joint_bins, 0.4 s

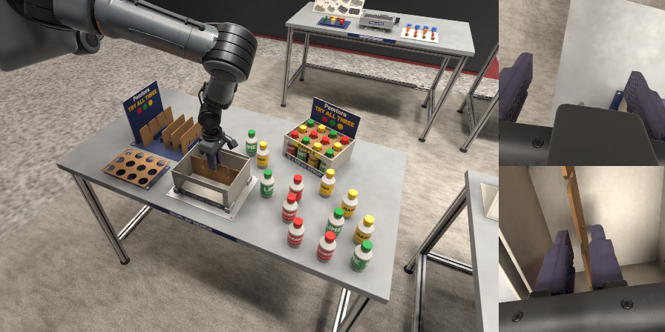R joints 68 57 -121 104 -43 -23 25, 318 -327 94, 0 0 -100, -96 -28 0, 20. L joints 33 2 28 79 -37 -109 28, 576 392 285, 7 0 -100, 32 -95 2, 94. Torso joints 652. Base. Camera -197 -935 826, 55 48 -68, 66 -75 1

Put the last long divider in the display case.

141 139 133 148 109 127 136 120 128 128 128 128 128 128 128 255 128 128 128 128
